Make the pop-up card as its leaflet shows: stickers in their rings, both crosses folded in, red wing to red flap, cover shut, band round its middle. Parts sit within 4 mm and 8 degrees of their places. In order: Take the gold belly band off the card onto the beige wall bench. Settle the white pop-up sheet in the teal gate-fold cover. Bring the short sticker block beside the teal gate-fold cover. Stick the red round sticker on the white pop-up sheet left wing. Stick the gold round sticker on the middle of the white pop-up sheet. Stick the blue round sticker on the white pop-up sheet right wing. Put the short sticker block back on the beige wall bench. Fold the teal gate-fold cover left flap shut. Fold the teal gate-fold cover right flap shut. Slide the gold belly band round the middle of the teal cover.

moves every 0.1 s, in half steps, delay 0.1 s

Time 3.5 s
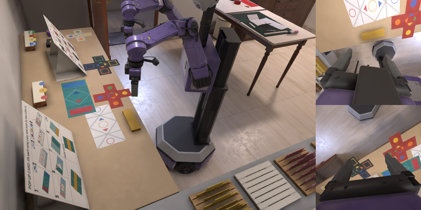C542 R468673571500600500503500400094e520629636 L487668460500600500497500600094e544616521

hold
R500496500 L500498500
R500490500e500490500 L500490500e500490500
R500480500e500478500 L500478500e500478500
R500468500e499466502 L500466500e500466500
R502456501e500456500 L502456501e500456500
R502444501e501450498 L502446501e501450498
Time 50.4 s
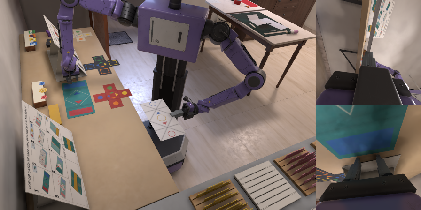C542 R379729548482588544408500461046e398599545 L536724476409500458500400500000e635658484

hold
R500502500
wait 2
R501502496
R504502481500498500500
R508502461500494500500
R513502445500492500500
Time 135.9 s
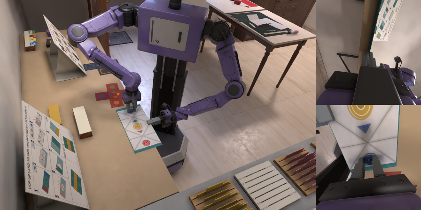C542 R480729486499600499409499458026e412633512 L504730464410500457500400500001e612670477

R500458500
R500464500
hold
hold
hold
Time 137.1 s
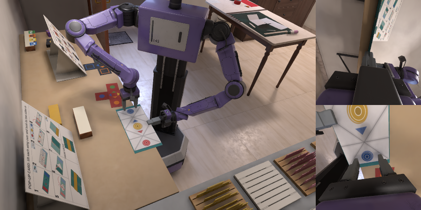C542 R474722482500600499409500458066e407627517 L504730464410500457500400500001e612670477

R373476416e473478544
R372474415 Le503502502
R372474415
R372474415
R371474412500498500500
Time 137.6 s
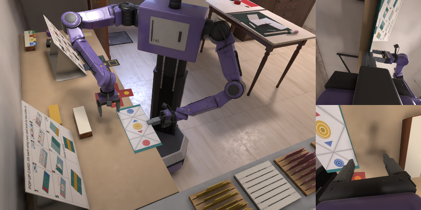C542 R444716462500600500410500457084e402623524 L504730464410500457500400500001e612671478

R375480414
R394498428
R418516446
R451522469
hold
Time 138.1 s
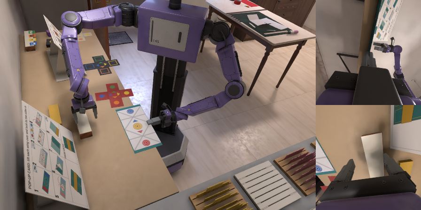C542 R424716448501600500410501456084e404624520 L504730464410500457500400500001e612671478

hold
hold
hold
hold
hold
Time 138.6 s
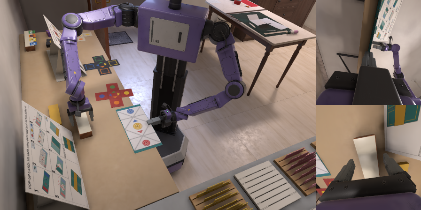C542 R422717447500600500410500456084e405624520 L504730464410500457500400500001e612671478

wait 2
R502514501
R502528501
R502540501500502500500
R500542500
R500530500
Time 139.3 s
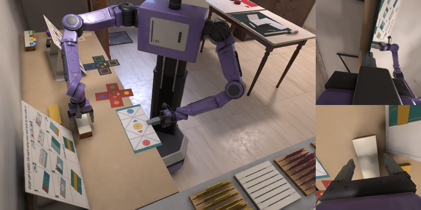C542 R422723447500600500410500457084e406627519 L504730464410500457500400500001e612671478

hold
hold
R502498501500500500460
R502498501500500500460
R500500500500500500460
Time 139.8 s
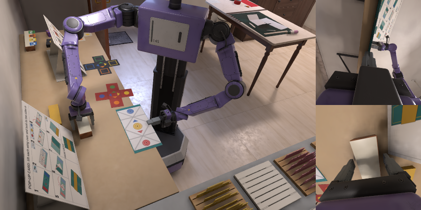C542 R422724447500600500410500457064e406628518 L504730464410500457500400500001e612671478

R500500500500500500490
R500500500500500500490
R500500500500500500490
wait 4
R492474514
R482450529
R464442553
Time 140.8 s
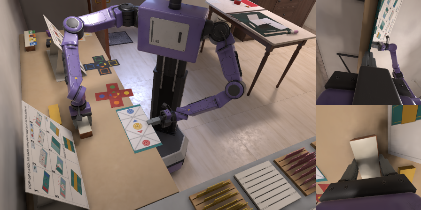C542 R422723448500600500410500457060e404626521 L504730464410500457500400500001e612671478

R453454575
R444474591
R442488594
R438496593
R437498590
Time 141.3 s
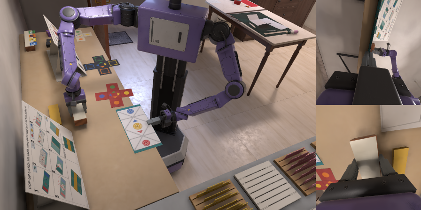C542 R410716467500600499410500457060e397622540 L504730464410500457500400500001e612671478

R431498588502502501500
R426498582
R419498575
R413498565
R406498558
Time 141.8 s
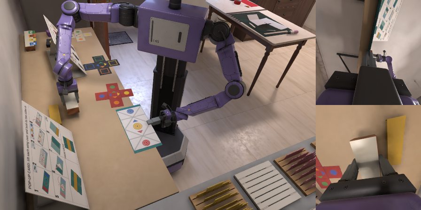C542 R395716482500600499410500457060e395622559 L504730464410500457500400500001e612671478

R402498550
R397498539
R396498531
R394498524
R392498520
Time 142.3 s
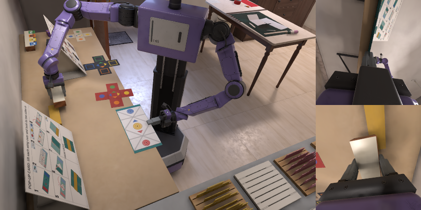C542 R374716492501600499409500457060e395622563 L504730464410500457500400500001e612671478

R391500517
R394506517
R411522514
R430534511
R458536507
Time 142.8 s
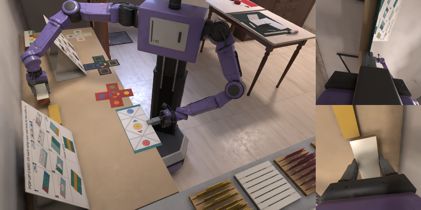C542 R352718495501600499409501458060e395623554 L504730464410500457500400500001e612671478

R480526503
R497518500
R502514501
hold
hold
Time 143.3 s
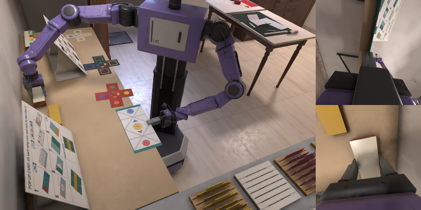C542 R348724496500600500409500458060e395626550 L504730464410500457500400500001e612671478

hold
hold
R502500501500500500518
hold
hold
hold
